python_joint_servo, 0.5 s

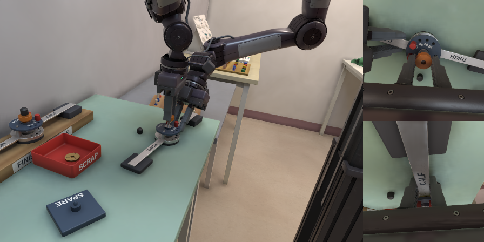R joints -6 15 -18 85 -53 -36 -10, 365 -40 861, 12 57 -82, -98 20 0, 18. L joints 60 15 -99 85 -69 -27 159, 376 15 921, 0 0 -100, -4 100 0, 26. Torso joints 945. Base. Camera 173 656 1224, 23 -87 -43, -95 -30 11
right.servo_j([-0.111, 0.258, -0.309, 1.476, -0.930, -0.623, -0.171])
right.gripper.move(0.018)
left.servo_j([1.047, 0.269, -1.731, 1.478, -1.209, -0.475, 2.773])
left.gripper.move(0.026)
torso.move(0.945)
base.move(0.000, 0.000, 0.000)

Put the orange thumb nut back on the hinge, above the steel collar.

right.servo_j([-0.108, 0.257, -0.311, 1.472, -0.929, -0.629, -0.170])
right.gripper.move(0.000)
left.servo_j([1.047, 0.247, -1.775, 1.431, -1.159, -0.456, 2.589])
left.gripper.move(0.000)
